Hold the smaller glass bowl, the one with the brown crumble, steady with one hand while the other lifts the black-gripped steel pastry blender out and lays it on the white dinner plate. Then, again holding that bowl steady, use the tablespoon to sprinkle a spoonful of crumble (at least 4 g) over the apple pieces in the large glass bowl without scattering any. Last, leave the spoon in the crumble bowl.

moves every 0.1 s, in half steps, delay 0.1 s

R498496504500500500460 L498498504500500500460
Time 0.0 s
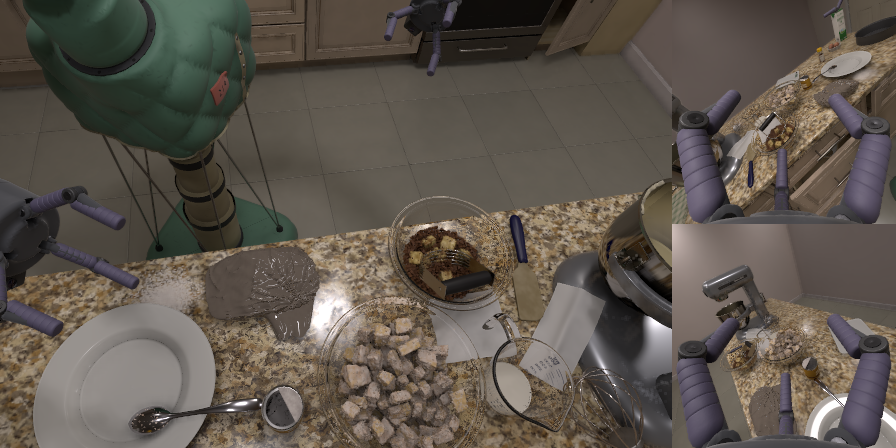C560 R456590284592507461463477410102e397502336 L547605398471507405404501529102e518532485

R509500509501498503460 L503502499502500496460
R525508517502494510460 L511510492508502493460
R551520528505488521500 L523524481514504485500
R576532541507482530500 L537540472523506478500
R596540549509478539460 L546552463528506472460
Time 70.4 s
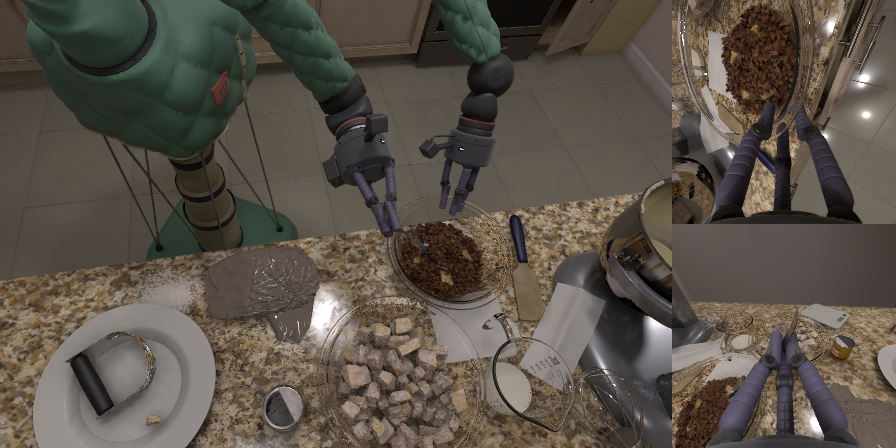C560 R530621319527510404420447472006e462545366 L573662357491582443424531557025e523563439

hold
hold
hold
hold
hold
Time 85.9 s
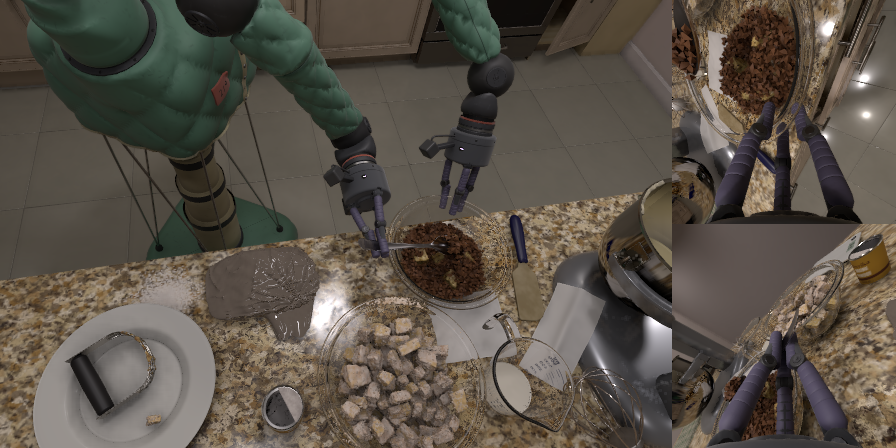C560 R532646323519506402404519482006e471571371 L573662357491582443424531557025e523563439

hold
hold
hold
hold
hold
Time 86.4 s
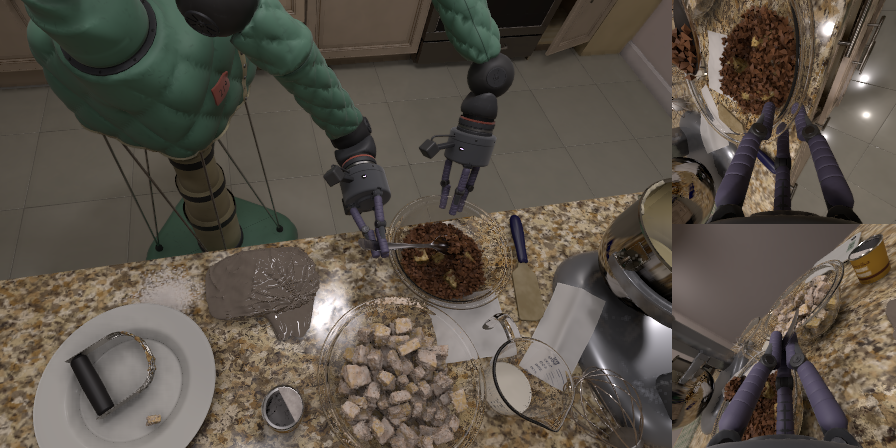C560 R532646323519506402404519482006e471571371 L573662357491582443424531557025e523563439

hold
hold
hold
hold
hold
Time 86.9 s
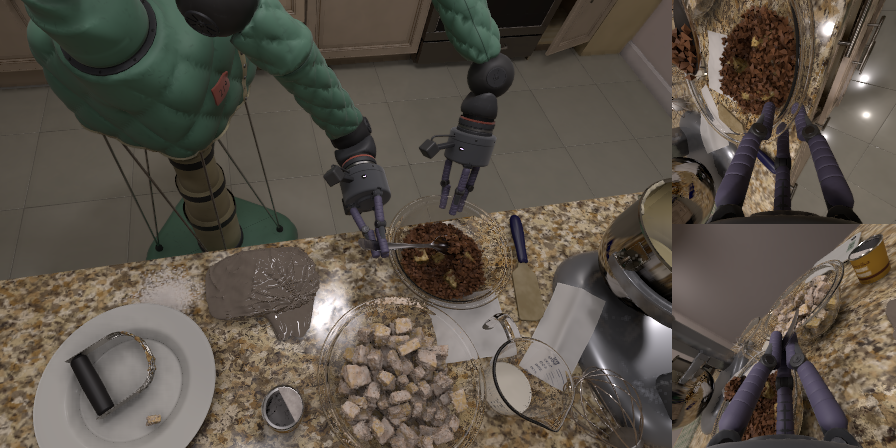C560 R532646323519506402404519482006e471571371 L573662357491582443424531557025e523563439

hold
hold
hold
hold
hold
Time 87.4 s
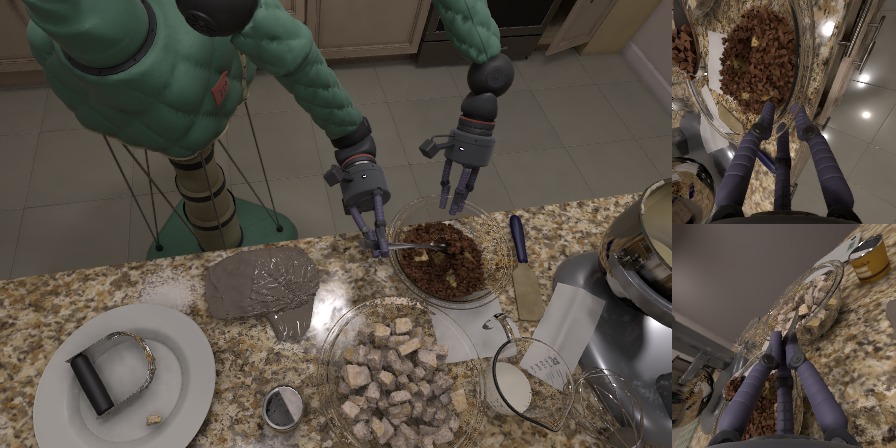C560 R532646323519506402404519482006e471571371 L573662357491582443424531557025e523563439

hold
hold
hold
hold
hold
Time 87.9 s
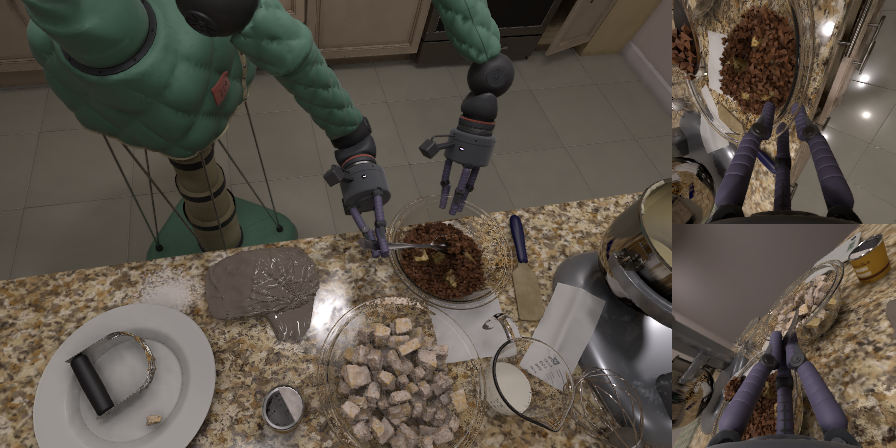C560 R532646323519506402404519482006e471571371 L573662357491582443424531557025e523563439

hold
hold
hold
hold
hold
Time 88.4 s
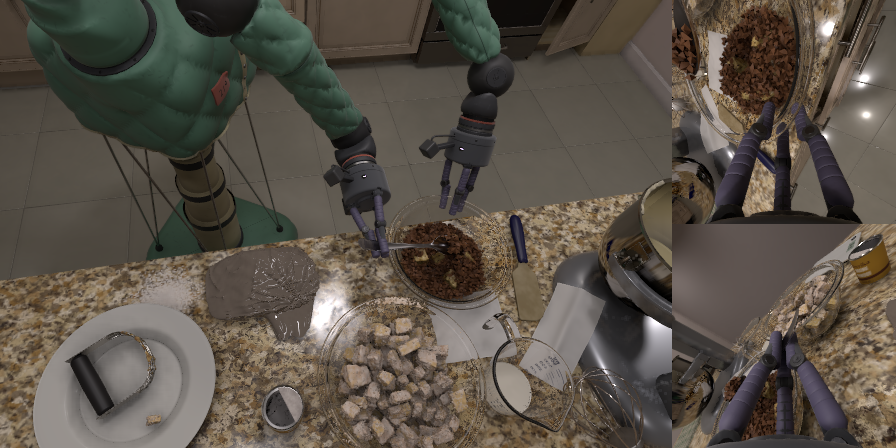C560 R532646323519506402404519482006e471571371 L573662357491582443424531557025e523563439

hold
hold
hold
hold
R489490495501504498500
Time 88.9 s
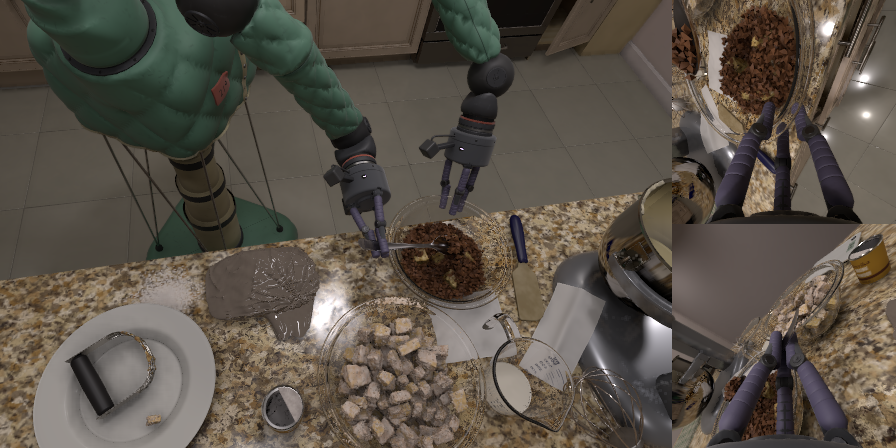C560 R532646323519506402404519482006e471571371 L573662357491582443424531557025e523563439

R481482484501506498500
R466474469500512496500
R456472455500514496500
R446474443500518496500
R441480436500518496500
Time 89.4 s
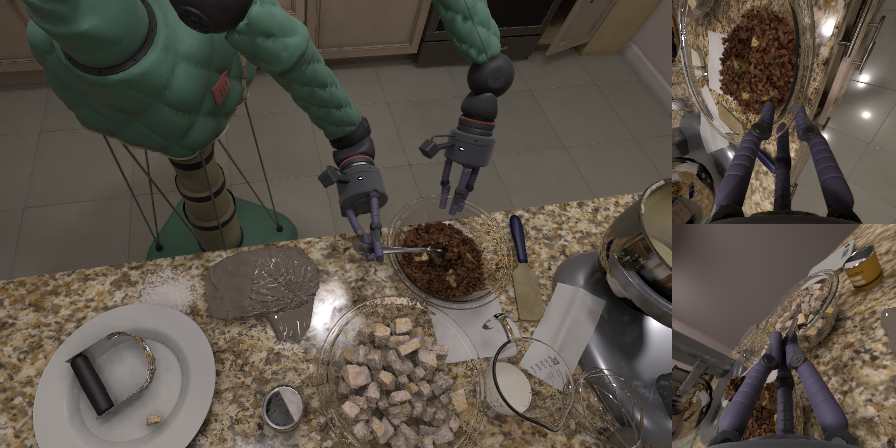C560 R529643319515507401403521487006e469568369 L573662357491582443424531557025e523563439

R439486430500520496500
R438492428500518496500
R437496425500518496500
R437498425500516496500
R444496430500516500500
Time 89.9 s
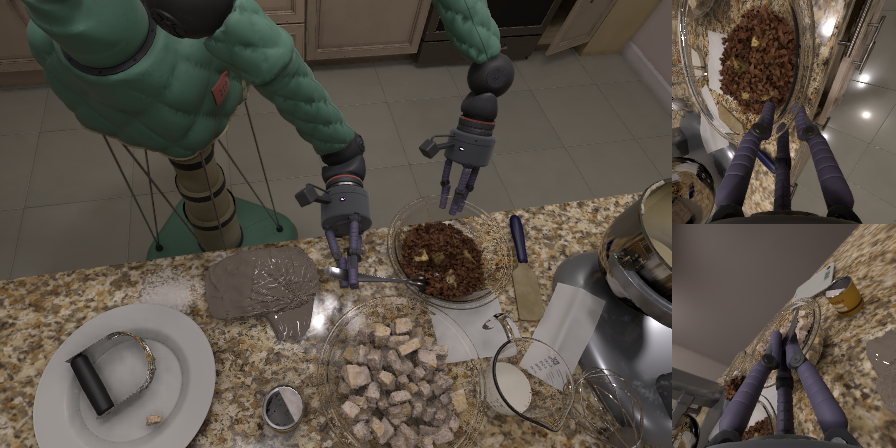C560 R517641305503507400403524498006e465566362 L573662357491582443424531557025e523563439

R451490439500512504500
R464480452500510513500
R474468462502506523500
R487454469503502533500
R492446471504500540500
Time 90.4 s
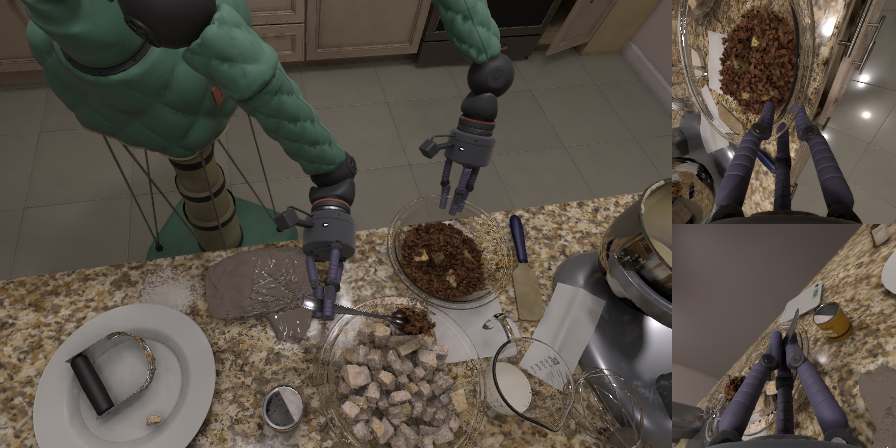C560 R509640294495507400402519506006e461564356 L573662357491582443424531557025e523563439

R499442470504500545500
R502442470503500547500
R505444469503500547500
R505448469503500542500
R506450467502500539500
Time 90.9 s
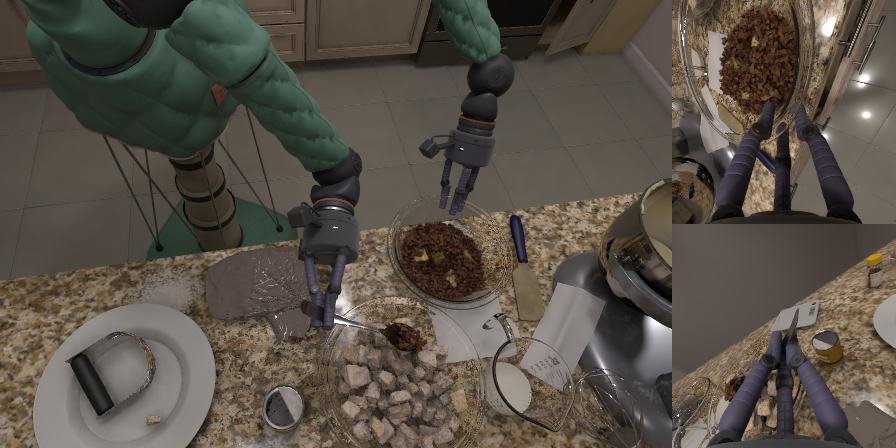C560 R509630287493508401401490506006e459556353 L573662357491582443424531557025e523563439

R505454464503500538500
R508454463503500538500
R508456462504498536500
R510458463504498536500
R512460463504498536500
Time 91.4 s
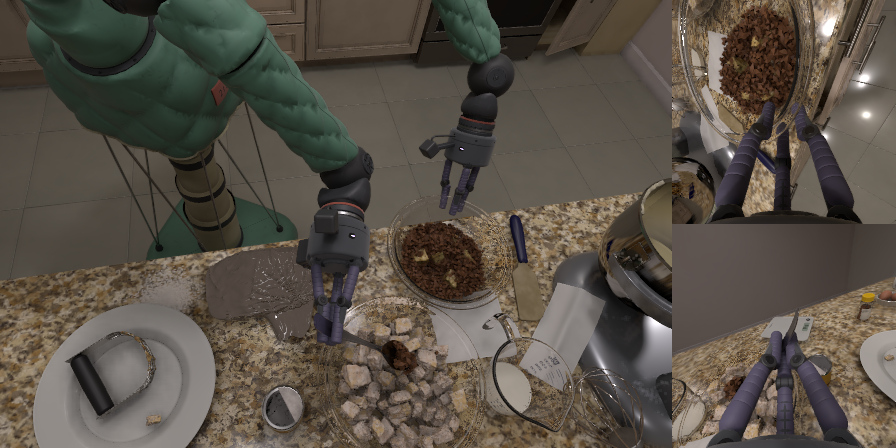C560 R510622280491508401407464506006e459551350 L573662357491582443424531557025e523563439

R513462462506500537500
R516462461503500538500
R519466463503500538500
R522466466503500538500
R528468472505500539500
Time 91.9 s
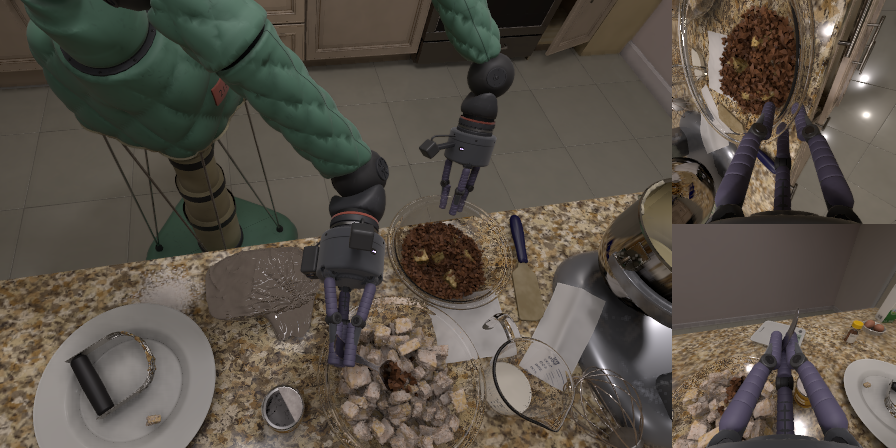C560 R513615272489509401418442504006e459548347 L573662357491582443424531557025e523563439

R532468478505500539500
R536470483506498537500
R537474485505498534500
R532478490503498529500
R523484494502500523500
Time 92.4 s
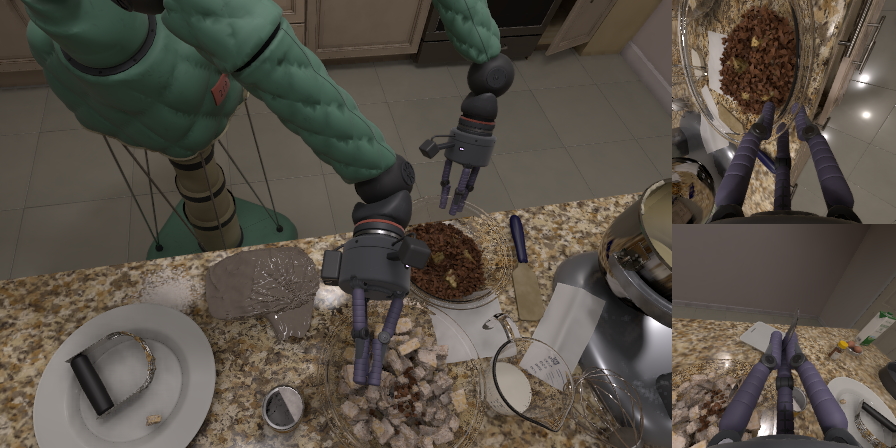C560 R519610267487509401435424501006e463547346 L573662357491582443424531557025e523563439

R514488498
hold
hold
hold
hold
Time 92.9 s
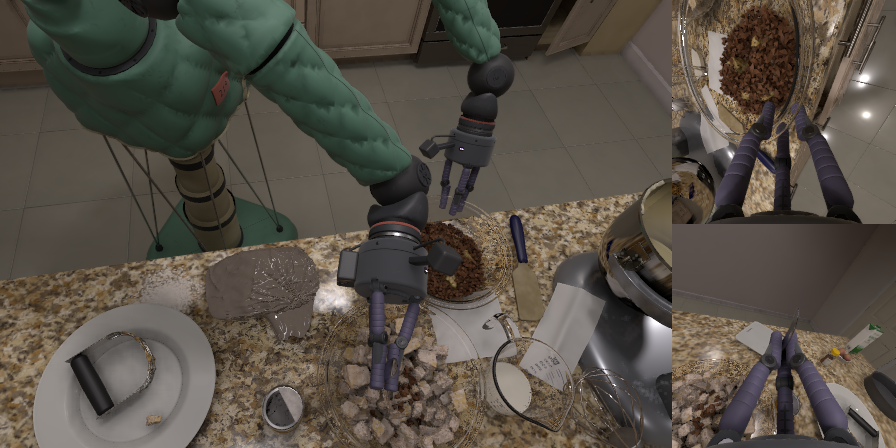C560 R523609266486509401444417501006e465548345 L573662357491582443424531557025e523563439

hold
hold
hold
hold
hold
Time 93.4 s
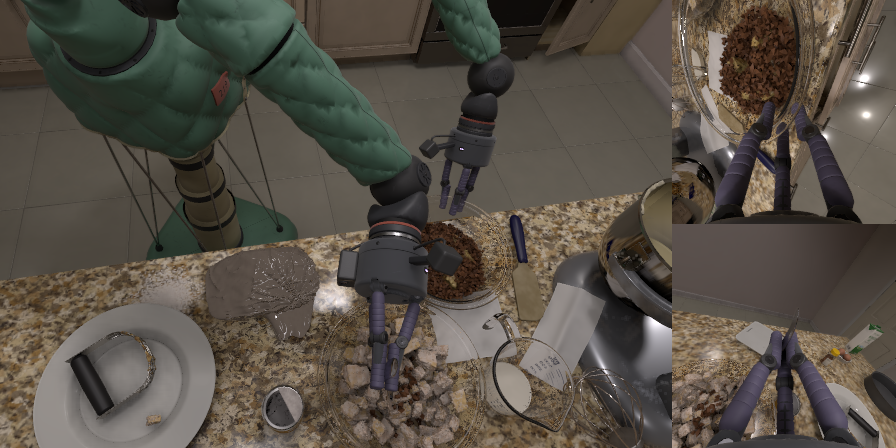C560 R523609266486509401444417501006e465548345 L573662357491582443424531557025e523563439

hold
hold
hold
hold
hold
